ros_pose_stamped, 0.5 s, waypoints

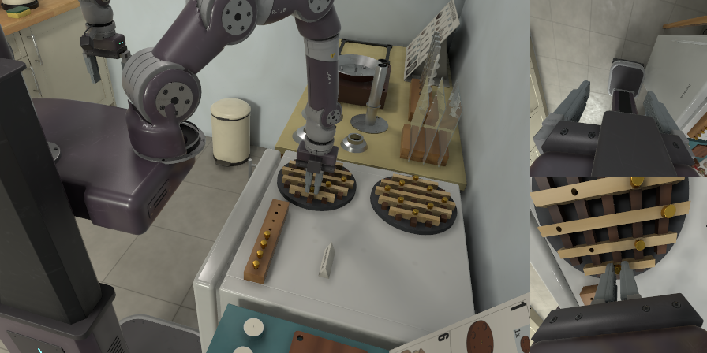R 329 -429 48, 0 0 -100, 1 -100 0, 12. L 387 148 231, 0 0 -100, 0 -100 0, 94. Base. Camera -475 -504 704, 76 19 -62, 27 -96 3
right_pose: {position: {x: 0.3291, y: -0.4293, z: 0.0482}, orientation: {x: -1.000, y: -0.006, z: 0.002, w: 0.002}}
right_gripper: {position: 0.0120}
left_pose: {position: {x: 0.3866, y: 0.1482, z: 0.2314}, orientation: {x: 1.000, y: 0.000, z: 0.000, w: 0.001}}
left_gripper: {position: 0.0940}
base: {forward: 0.0000, left: 0.0000, turn_left: 0.000}

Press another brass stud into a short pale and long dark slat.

right_pose: {position: {x: 0.3284, y: -0.4298, z: 0.0484}, orientation: {x: -1.000, y: -0.006, z: 0.002, w: 0.001}}
right_gripper: {position: 0.0000}
left_pose: {position: {x: 0.3877, y: 0.1472, z: 0.2309}, orientation: {x: 1.000, y: 0.000, z: 0.000, w: 0.000}}
base: {forward: -0.0001, left: -0.0001, turn_left: 0.000}
